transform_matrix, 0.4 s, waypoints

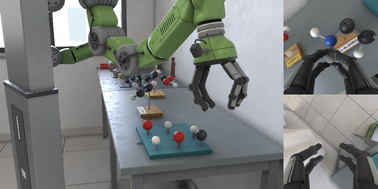R 66 -725 264, -1 -25 -97, -20 95 -24, 46, tips 18 -31 147, 18 31 146, -18 30 146, -18 -30 146. L 443 33 125, 39 -29 -87, -86 -44 -24, 0, tips 20 0 144, 18 -9 146, -18 -6 144, -18 3 145. Base. Camera -464 -1068 444, 63 73 -26, 76 -65 0
right matrix: -0.980 -0.197 -0.009 0.066 -0.188 0.951 -0.245 -0.725 0.057 -0.239 -0.969 0.264; gripper: 0.046; thumb: 0.018 -0.031 0.147; index: 0.018 0.031 0.146; middle: -0.018 0.030 0.146; ring: -0.018 -0.030 0.146
left matrix: 0.313 -0.864 0.394 0.443 -0.849 -0.441 -0.292 0.033 0.426 -0.244 -0.871 0.125; gripper: 0.000; thumb: 0.020 0.000 0.144; index: 0.018 -0.009 0.146; middle: -0.018 -0.006 0.144; ring: -0.018 0.003 0.145
base: 0.000 0.000 0.000

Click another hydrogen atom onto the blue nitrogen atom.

right matrix: -0.983 -0.170 0.074 0.102 -0.180 0.971 -0.161 -0.690 -0.045 -0.171 -0.984 0.234; thumb: 0.018 -0.032 0.147; index: 0.018 0.031 0.147; middle: -0.018 0.031 0.146; ring: -0.018 -0.031 0.146
left matrix: 0.317 -0.861 0.398 0.442 -0.846 -0.446 -0.292 0.033 0.429 -0.245 -0.870 0.126; gripper: 0.042; thumb: 0.019 0.030 0.147; index: 0.018 -0.033 0.147; middle: -0.018 -0.033 0.147; ring: -0.018 0.033 0.147
